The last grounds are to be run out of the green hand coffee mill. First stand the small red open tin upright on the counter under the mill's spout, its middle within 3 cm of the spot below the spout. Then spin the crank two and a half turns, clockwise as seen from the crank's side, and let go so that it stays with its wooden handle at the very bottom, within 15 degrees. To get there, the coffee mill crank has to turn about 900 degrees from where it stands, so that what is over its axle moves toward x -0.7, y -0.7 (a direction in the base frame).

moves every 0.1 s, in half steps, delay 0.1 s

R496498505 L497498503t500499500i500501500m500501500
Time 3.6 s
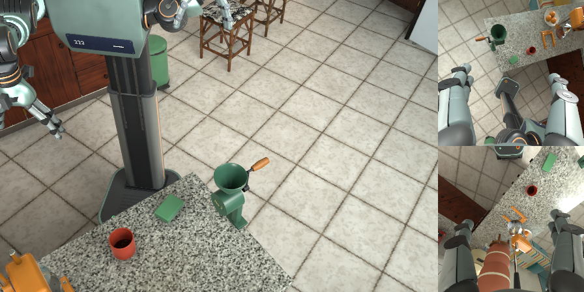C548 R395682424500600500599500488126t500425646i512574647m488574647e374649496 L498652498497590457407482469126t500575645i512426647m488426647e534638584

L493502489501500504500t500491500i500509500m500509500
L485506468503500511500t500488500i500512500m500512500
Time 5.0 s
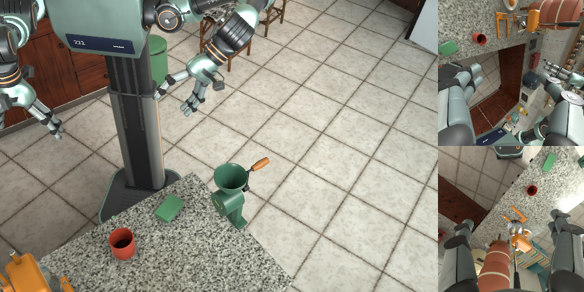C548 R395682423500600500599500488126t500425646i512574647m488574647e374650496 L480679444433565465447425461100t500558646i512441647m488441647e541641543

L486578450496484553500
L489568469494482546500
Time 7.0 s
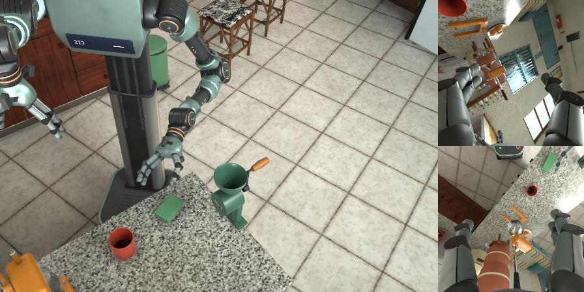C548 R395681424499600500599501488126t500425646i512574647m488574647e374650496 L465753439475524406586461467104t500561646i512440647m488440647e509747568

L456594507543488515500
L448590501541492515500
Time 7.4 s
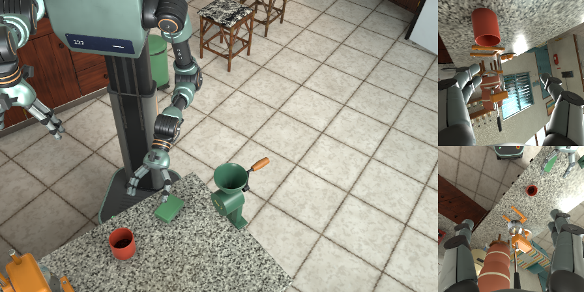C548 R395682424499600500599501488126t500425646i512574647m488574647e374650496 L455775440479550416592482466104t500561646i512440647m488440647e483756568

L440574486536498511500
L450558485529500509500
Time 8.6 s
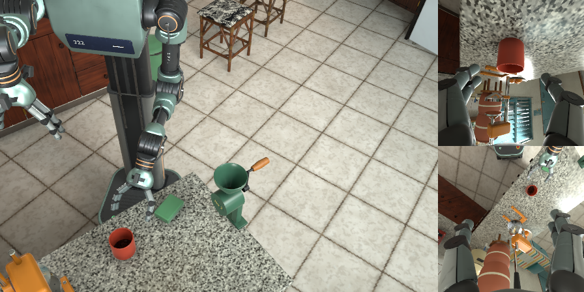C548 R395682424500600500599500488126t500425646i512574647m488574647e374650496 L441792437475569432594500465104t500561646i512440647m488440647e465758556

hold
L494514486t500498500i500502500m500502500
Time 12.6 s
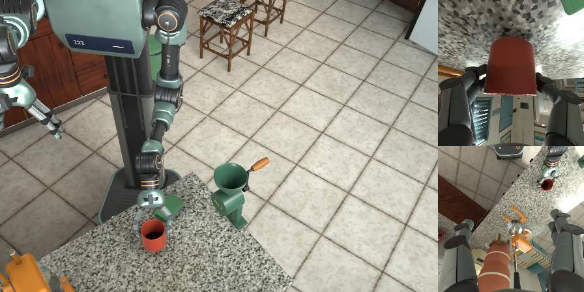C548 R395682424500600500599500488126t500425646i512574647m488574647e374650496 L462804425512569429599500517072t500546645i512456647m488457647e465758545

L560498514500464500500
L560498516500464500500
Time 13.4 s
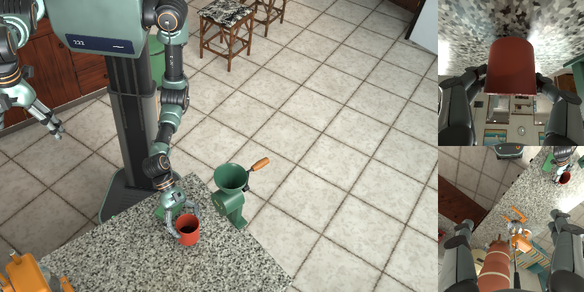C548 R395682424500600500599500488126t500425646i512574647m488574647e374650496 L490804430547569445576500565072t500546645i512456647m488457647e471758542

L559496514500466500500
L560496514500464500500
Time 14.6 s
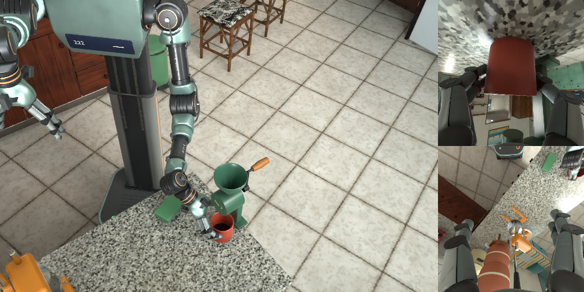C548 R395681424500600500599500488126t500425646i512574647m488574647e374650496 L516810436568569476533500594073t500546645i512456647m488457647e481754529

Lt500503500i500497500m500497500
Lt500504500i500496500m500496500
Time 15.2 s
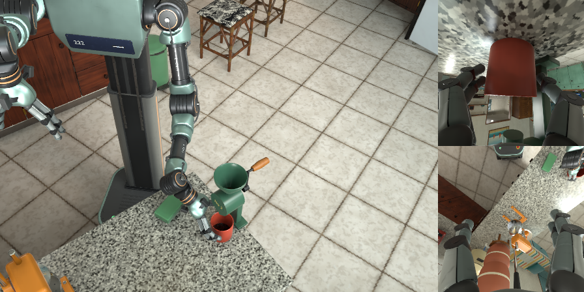C548 R395681424500600500599500488126t500425646i512574647m488574647e374650496 L516810436568569476534500594090t500555645i512447647m488447647e481754529

hold
hold
hold
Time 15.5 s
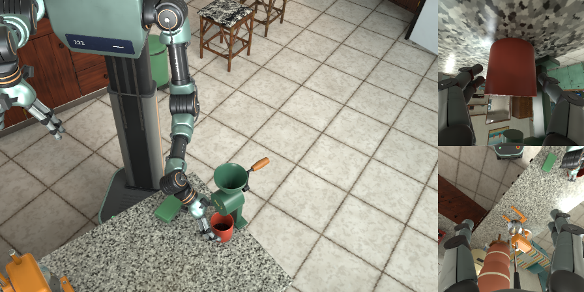C548 R395681424500600500599500488126t500425646i512574647m488574647e374650496 L516810436568569476534500594093t500556645i512445647m488446647e481754529

hold
hold
hold
L499496504
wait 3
L481480509
L464462516
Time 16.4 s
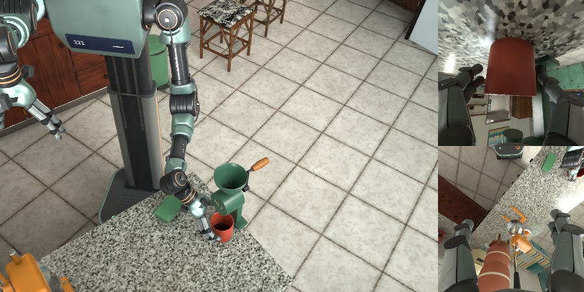C548 R395681424500600500599500488126t500425646i512574647m488574647e374650496 L516810436568569476534500594093t500556645i512445647m488446647e481754529

L448448519
L445440523502500501500t500494500i500504500m500503500
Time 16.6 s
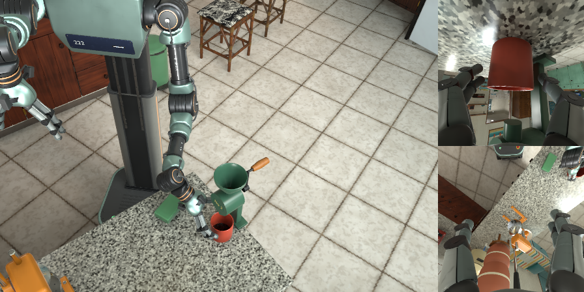C548 R395682423499600500599501488126t500425646i512574647m488574647e374650496 L513806437568569475534500594093t500556645i512445647m488446647e479755531

L457448522508512509500t500486500i500512500m500511500
L479460521514524517500t500487500m500511500
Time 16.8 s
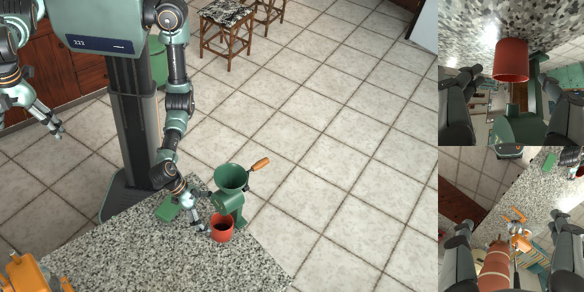C548 R395681424499600500599501488126t500425646i512574647m488574647e374650496 L506800440568569476534500594092t500555645i512446647m488446647e475756533

L501460523517530518500i500512500m500511500
L510456528519532519500i500512500m500512500
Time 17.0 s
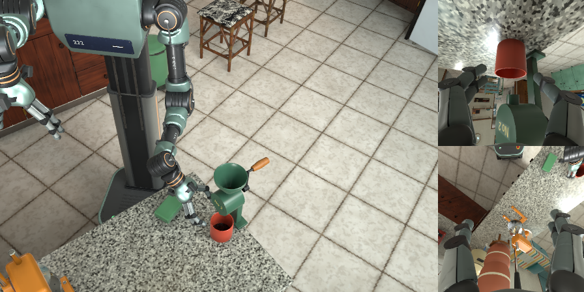C548 R394681424500600500599500488126t500425646i512574647m488574647e374650496 L503795442561575474542498591075t500545646i512454647m488453647e477756537

L515452534520536517500t500498500i500512500m500512500
L514450536521536515500t500496500i500511500m500511500
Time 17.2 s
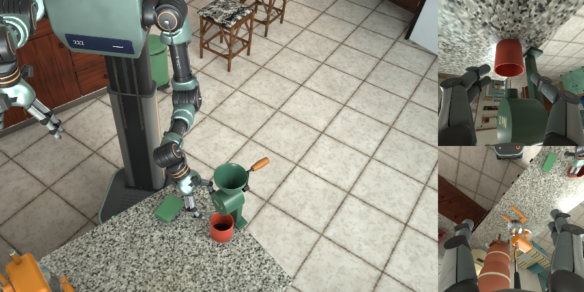C548 R395681424500600500599500488126t500425646i512574647m488574647e374650496 L504791445552581472553495584067t500543646i512459647m488459647e485756539

L510448535522536511500t500491500i500505500m500505500
L509446532522536509500t500498500i500501500
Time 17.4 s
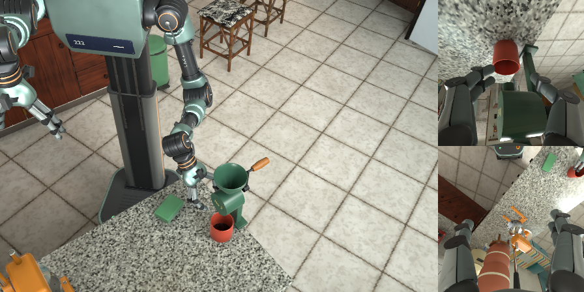C548 R395681424499600500599501488126t500425646i512574647m488574647e374650496 L506786448544585472565492575058t500542646i512466647m488466647e495753541

L510444530523536507500t500493499i500505499m500506499
L513446527522536505500t500495500i500502500m500502500
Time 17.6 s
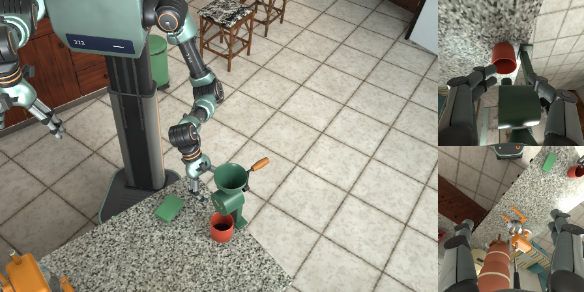C548 R395681424500600500599500488126t500425646i512574647m488574647e374650496 L507780452537589473575488565052t500537646i512468647m488468647e505750542

L516444522522538503500t500495500
L519442520523538501500t500498500i500501500m500501500
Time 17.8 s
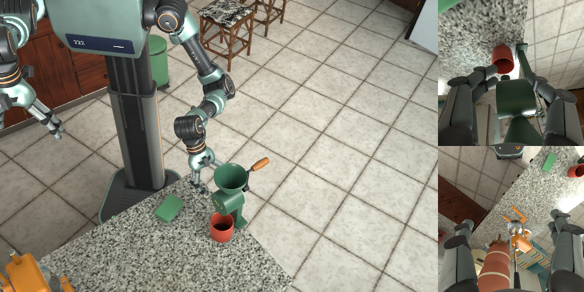C548 R395682424500600500599500488126t500425646i512574647m488574647e374650496 L508775454532592476584485553047t500534645i512471646m488471646e514744541

L521442519523536499500t500498500i500499500m500499500
L526444518523536499500
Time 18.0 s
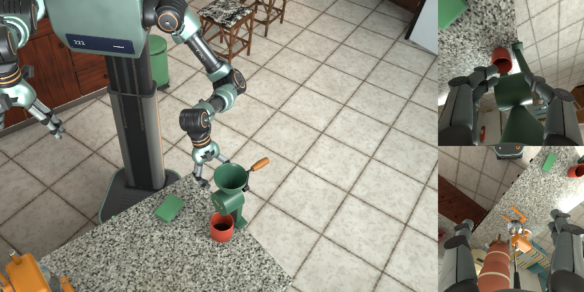C548 R395682424500600500599500488126t500425646i512574647m488574647e374650496 L510769457528594479590481538045t500532645i512470647m488470647e523737539

L528446517523536501500i500499500m500499500
L531446516523536501500
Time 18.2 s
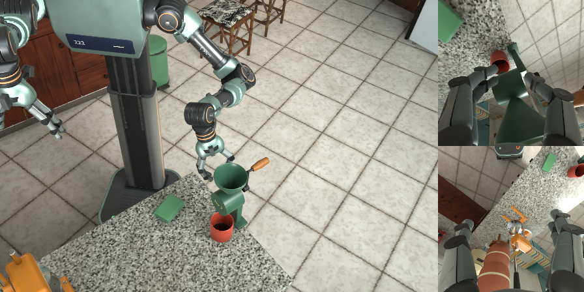C548 R395681424500600500599500488126t500425646i512574647m488574647e374650496 L513763458526595484595478523044t500531645i512470647m488470647e531729537

L536444513525536501500
L540448512525536501500
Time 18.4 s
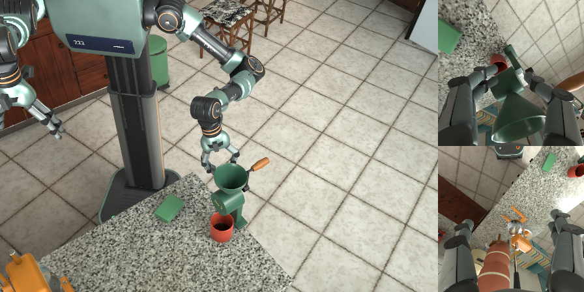C548 R395681424500600500599500488126t500425646i512574647m488574647e374650496 L517757460524596489597476508044t500531645i512470647m488470647e537719536

L543450509522538503500
L548454507520538502500
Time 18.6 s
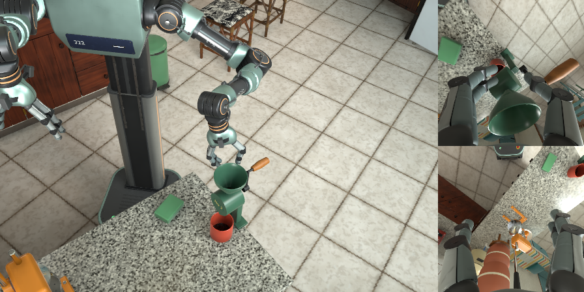C548 R395681424500600500599500488126t500425646i512574647m488574647e374650496 L521751461523597495597477492044t500531645i512470647m488470647e541711535

L558458503518538503500
L563466499517538505500
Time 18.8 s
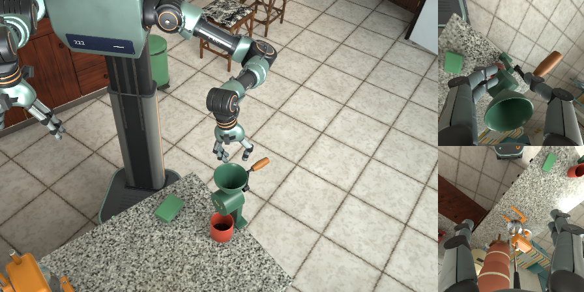C548 R395681423500600500599500488126t500425646i512574647m488574647e374650496 L526747461521598499595479476044t500531645i512470647m488470647e544703534

L566478497517538507500
L566486497516540509500
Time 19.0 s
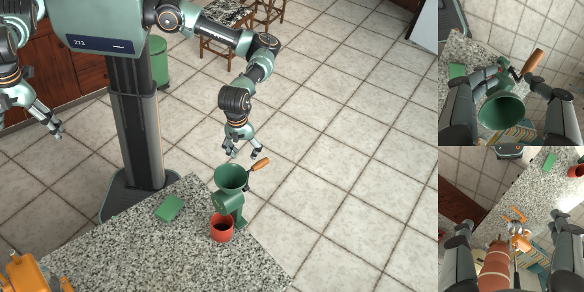C548 R395681424500600500599500488126t500425646i512574647m488574647e374650496 L533743461519598503591483462044t500531645i512470647m488470647e546697534

L554496500514540510500
L541504502512540510500
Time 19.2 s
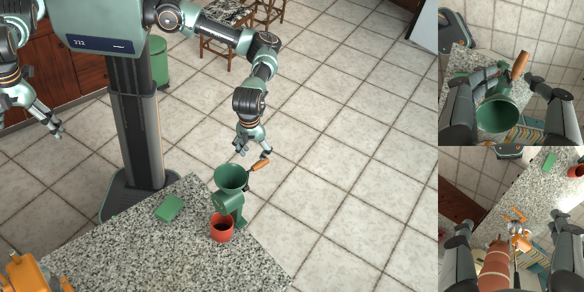C548 R395681424500600500599500488126t500425646i512574647m488574647e374650496 L541741460516599506585490448044t500531645i512470647m488470647e546696534

L522506505508534509500
L509506505505526506500
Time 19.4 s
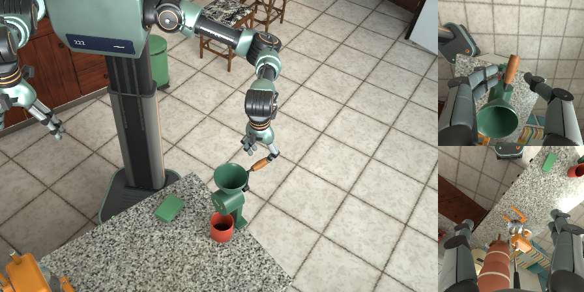C548 R395681423500600500599500488126t500425646i512574647m488574647e374650496 L546742460513599509576496435044t500531645i512470647m488470647e546696533

L501502504503514503500
hold
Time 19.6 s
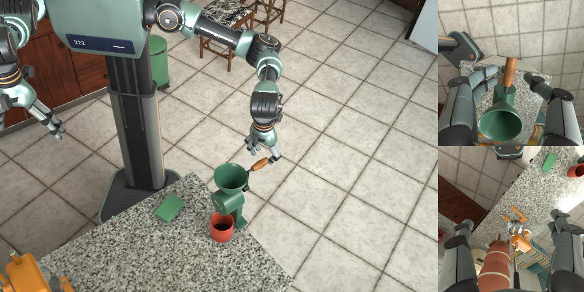C548 R395681423499600500599501488126t500425646i512574647m488574647e374650496 L547743460511599510569499428044t500531645i512470647m488470647e546697533

L498498506
hold
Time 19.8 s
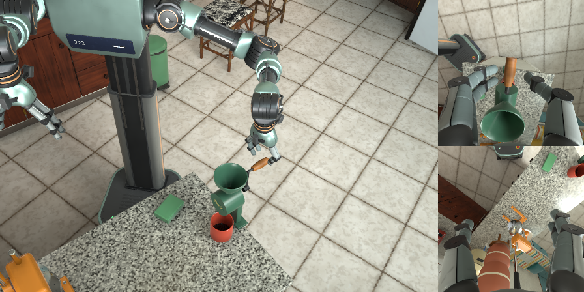C548 R395681424500600500599500488126t500425646i512574647m488574647e374650496 L547743460510599510568501427044t500531645i512470647m488470647e545699532

hold
hold
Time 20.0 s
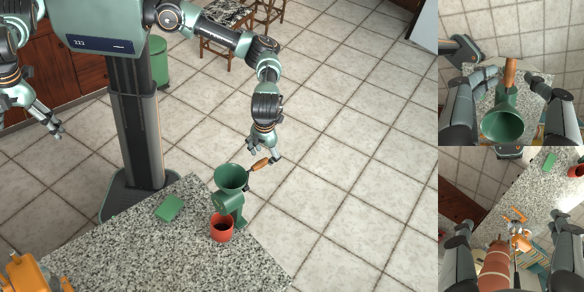C548 R395681423500600500599500488126t500425646i512574647m488574647e374650496 L547743460510599510568500427044t500531645i512470647m488470647e545698533

hold
L496496507
hold
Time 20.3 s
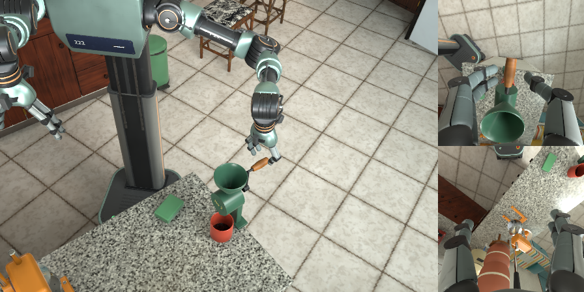C548 R395681424499600500599501488126t500425646i512574647m488574647e374650496 L547743460511599510568500427044t500531645i512470647m488470647e545698533

hold
hold
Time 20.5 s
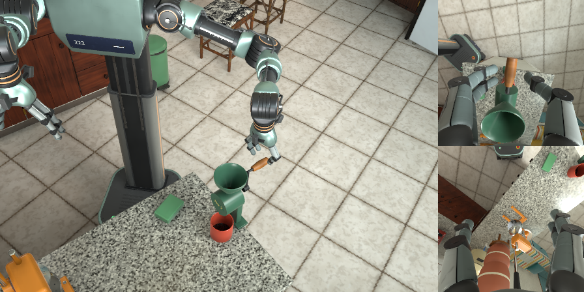C548 R395681423500600500599500488126t500425646i512574647m488574647e374650496 L547743460511599510568500427044t500531645i512470647m488470647e546697533

L501518509
L503540509t500496500i500504500m500504500
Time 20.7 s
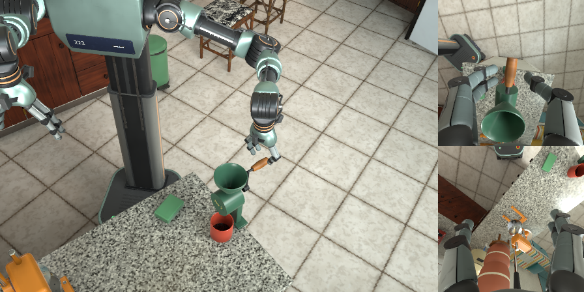C548 R395681423500600500599500488126t500425646i512574647m488574647e374650496 L547743460511599510568500427044t500531645i512470647m488470647e546697533

L503556511t500495500i500505500m500505500
L505564512m500505500
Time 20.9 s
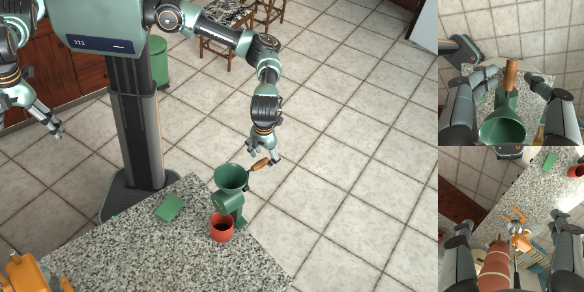C548 R395681423500600500599500488126t500425646i512574647m488574647e374650496 L547748461511599510568500427043t500530645i512470647m488470647e546698534

L504564516t500495500i500505500m500505500
L499556516t500496500i500505500m500505500
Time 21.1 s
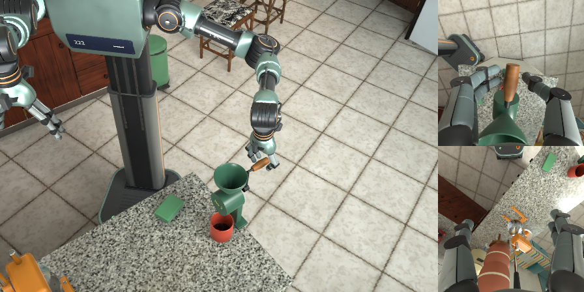C548 R395681424500600500599500488126t500425646i512574647m488574647e374650496 L548755461511599510568500427036t500527645i512474646m488474647e546700535

L495542517t500496500i500505500m500505500
L493528517t500496500i500505500m500505500
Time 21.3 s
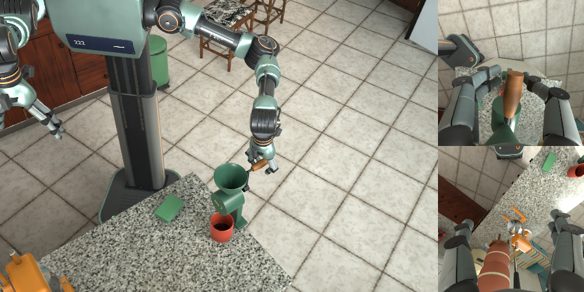C548 R395681423499600500599501488126t500425646i512574647m488574647e374650496 L548762463510599510568501427031t500524645i512476646m488476647e545701537

L494514513t500496500i500505500m500505500
Lt500496500i500505500m500505500
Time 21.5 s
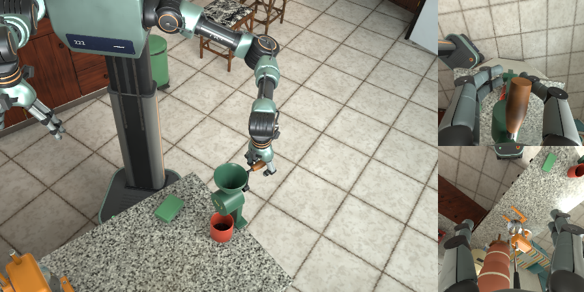C548 R395681423500600500599500488126t500425646i512574647m488574647e374650496 L548766464511599510568500427026t500522645i512479646m488479647e546701538

Lt500496500i500505500m500505500
Lt500496500i500505500m500505500
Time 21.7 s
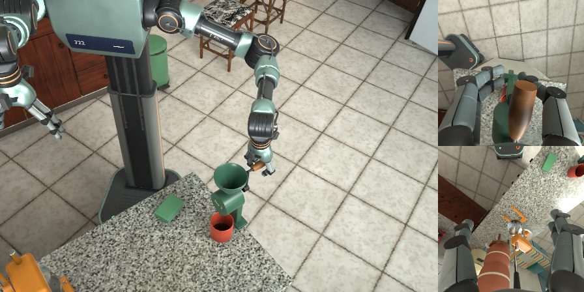C548 R395681424500600500599500488126t500425646i512574647m488574647e374650496 L547766464511599510568500427021t500520645i512482647m488482647e546701538

Lt500496500i500505500m500505500
Lt500496500i500505500m500505500
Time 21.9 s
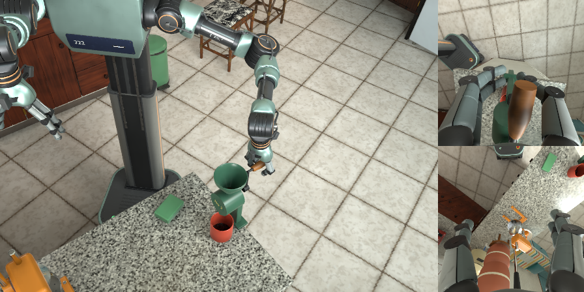C548 R395681424500600500599500488126t500425646i512574647m488574647e374650496 L547766464511599510568500427016t500517645i512485647m488485647e546701538

Lt500496500i500505500m500505500
Lt500496500i500505500m500505500
